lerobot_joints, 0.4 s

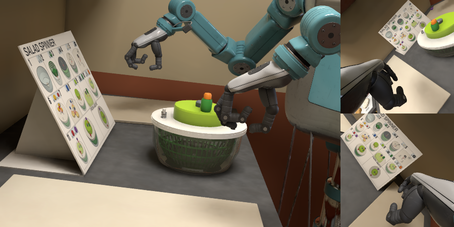R joints -17 39 49 120 42 -88 14, 310 -559 162, 0 1 -100, 87 -49 0, 21, tips 17 22 107, 17 71 107, 6 44 74. L joints 61 13 -43 74 57 -76 -16, 571 47 175, 0 0 -100, -57 82 0, 10, tips 18 -29 107, 18 -65 108, 7 -44 74. Torso joints 427. Base. Camera 1218 541 402, -67 -70 -25, -74 66 11
{"right_j1.pos": -17.1, "right_j2.pos": 39.4, "right_j3.pos": 48.9, "right_j4.pos": 120.4, "right_j5.pos": 42.4, "right_j6.pos": -88.3, "right_j7.pos": 14.1, "right_grip.pos": 22, "right_thumb_x.pos": 17.1, "right_thumb_y.pos": 21.6, "right_thumb_z.pos": 106.8, "right_index_x.pos": 17.0, "right_index_y.pos": 71.4, "right_index_z.pos": 107.3, "right_middle_x.pos": 5.7, "right_middle_y.pos": 43.6, "right_middle_z.pos": 74.4, "left_j1.pos": 60.9, "left_j2.pos": 13.3, "left_j3.pos": -43.5, "left_j4.pos": 73.6, "left_j5.pos": 56.6, "left_j6.pos": -75.7, "left_j7.pos": -16.2, "left_grip.pos": 10, "left_thumb_x.pos": 17.8, "left_thumb_y.pos": -29.4, "left_thumb_z.pos": 106.6, "left_index_x.pos": 17.5, "left_index_y.pos": -65.0, "left_index_z.pos": 107.8, "left_middle_x.pos": 6.6, "left_middle_y.pos": -43.6, "left_middle_z.pos": 73.8, "t1.pos": 427.2, "forward.pos": 0.0, "left.pos": 0.0, "turn_left.pos": 0.0}

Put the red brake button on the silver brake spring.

{"right_j1.pos": -26.3, "right_j2.pos": 30.0, "right_j3.pos": 64.1, "right_j4.pos": 120.5, "right_j5.pos": 43.7, "right_j6.pos": -85.8, "right_j7.pos": 7.1, "right_grip.pos": 22, "right_thumb_x.pos": 17.0, "right_thumb_y.pos": 21.3, "right_thumb_z.pos": 106.8, "right_index_x.pos": 17.0, "right_index_y.pos": 71.5, "right_index_z.pos": 107.2, "right_middle_x.pos": 5.7, "right_middle_y.pos": 43.6, "right_middle_z.pos": 74.5, "left_j1.pos": 60.9, "left_j2.pos": 13.3, "left_j3.pos": -43.5, "left_j4.pos": 73.7, "left_j5.pos": 56.5, "left_j6.pos": -75.7, "left_j7.pos": -16.2, "left_grip.pos": 10, "left_thumb_x.pos": 17.8, "left_thumb_y.pos": -29.5, "left_thumb_z.pos": 106.6, "left_index_x.pos": 17.6, "left_index_y.pos": -64.9, "left_index_z.pos": 107.7, "left_middle_x.pos": 6.6, "left_middle_y.pos": -43.7, "left_middle_z.pos": 74.0, "t1.pos": 427.2, "forward.pos": 0.1, "left.pos": 0.1, "turn_left.pos": 0.0}
